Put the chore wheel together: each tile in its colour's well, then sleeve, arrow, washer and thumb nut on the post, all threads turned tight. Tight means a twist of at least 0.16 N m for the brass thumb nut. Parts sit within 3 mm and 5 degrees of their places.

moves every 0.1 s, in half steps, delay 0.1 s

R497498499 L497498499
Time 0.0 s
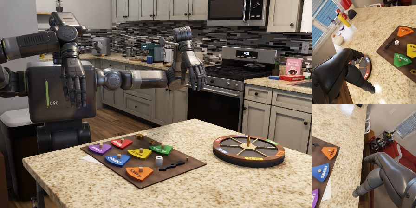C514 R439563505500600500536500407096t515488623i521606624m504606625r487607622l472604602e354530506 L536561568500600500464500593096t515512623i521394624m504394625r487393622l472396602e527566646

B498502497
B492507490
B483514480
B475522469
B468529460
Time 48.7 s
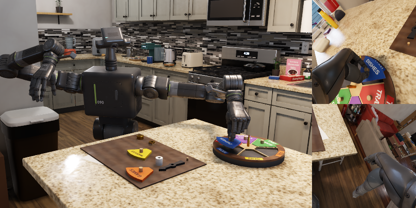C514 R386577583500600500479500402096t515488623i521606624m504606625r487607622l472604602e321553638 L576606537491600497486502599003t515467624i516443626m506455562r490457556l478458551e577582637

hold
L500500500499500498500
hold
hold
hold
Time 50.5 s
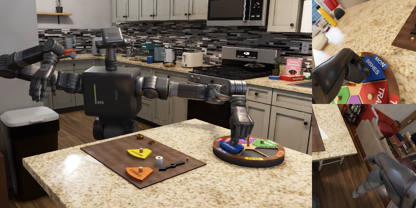C514 R386577583500600500479500402096t515488623i521606624m504606625r487607622l472604602e321553638 L579611538489599496486502599003t515467624i516443626m506455562r490457556l478458551e578584638

L502504503502500495500
L498504501504500491500
L495506498505500488500
L495506498505500488500
L496502500
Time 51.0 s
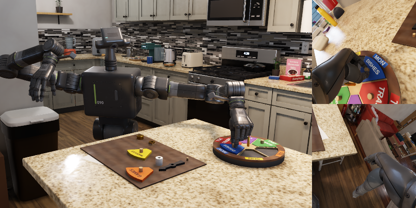C514 R386577583500600500479500402096t515488623i521606624m504606625r487607622l472604602e321553638 L580613538495600498486501599003t515466624i516443626m506455562r490457556l478458551e578584638

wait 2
Lt501491498i501510497
Lt500497499i500503499
L498496501t500501500i500499500
Lt500501500i500499500
Lt500502500i500498500
Lt500502500i500498500
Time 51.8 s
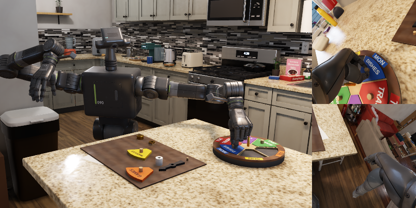C514 R386577583500600500479500402096t515488623i521606624m504606625r487607622l472604602e321553638 L580613538497600499486500599005t515468624i516442626m506455562r490457556l478458551e578584638

Lt500505500i499493500m500500502r500501501l500501501
Lt500507500i499491499m500503504r500501502
Lt500504500m500501504r500502506l501502505
Lm500501507r500501504l501501504
Lm500499505r500501506
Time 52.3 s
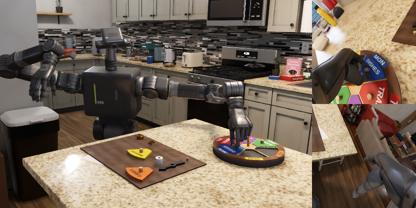C514 R386577583500600500479500402096t515488623i521606624m504606625r487607622l472604602e321553638 L580613538497600499486500599015t515475624i515433625m506457566r490458558l478460553e578584638

L498494501m500500503r500501505l500500502
L498490501m500500502
L498478501m500500502l500500502
L494468501m500500502r500500501l501500502
L475456500m500500502
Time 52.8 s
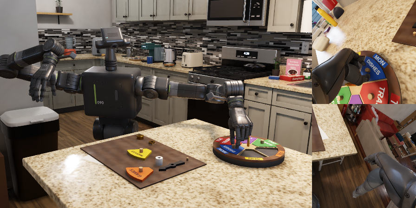C514 R386577583500600500479500402096t515488623i521606624m504606625r487607622l472604602e321553638 L580612538497600499486500599016t515475624i515431625m507457572r490460565l478461557e578583637

L450450501502502499500m500500502l501500501
L415452500l500500501
L389462498
L373474498
L373482498499502498500
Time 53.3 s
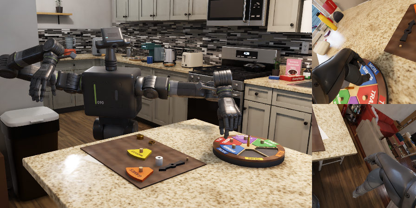C514 R386577583500600500479500402096t515488623i521606624m504606625r487607622l472604602e321553638 L565602537497600500487500599016t515475624i515431625m507457574r490460566l478461559e577579634

L371490499
L371494499
L373498498502500499500
L371500499e471448445
L369504500500502500500e464450440
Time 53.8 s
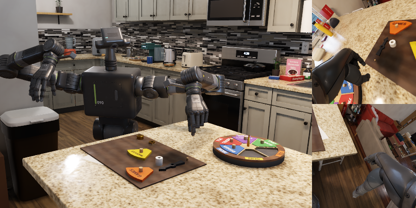C514 R386577583500600500479500402096t515488623i521606624m504606625r487607622l472604602e321553638 L537599537499600499488500599016t515475624i515431625m507457574r490460566l478461559e574569626

L371508499500502500500e457450437
L373512498e449446434
L375516499500502500500e441450432
L390522500e442462438
L410524500e447474447
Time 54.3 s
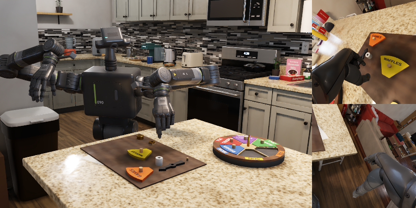C514 R386577583500600500479500402096t515488623i521606624m504606625r487607622l472604602e322553638 L503602536500600500489500599016t515475624i515431625m507457574r490460566l478461559e562556610

L443526500500500500500
L467524503
L488514502
hold
hold
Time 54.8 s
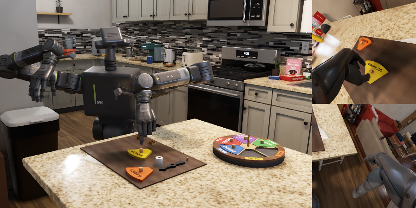C514 R386577583500600500479500402096t515488623i521606624m504606625r487607622l472604602e322553638 L489608535500600500490500599016t515475624i515431625m507457574r490460566l478461559e554552601

hold
hold
L499498503
hold
L502498503
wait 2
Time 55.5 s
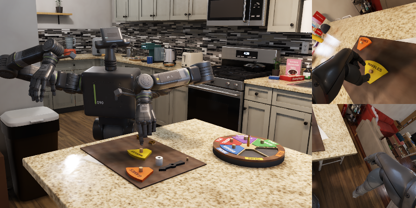C514 R386577583500600500479500402096t515488623i521606624m504606625r487607622l472604602e321553638 L489609536500600500490500599016t515475624i515431625m507457574r490460566l478461559e554552601

hold
L499508503
L499522503t500498500i500502500
L501532502t500495500i500504500
L501532502
L499528503t500496500i500504500
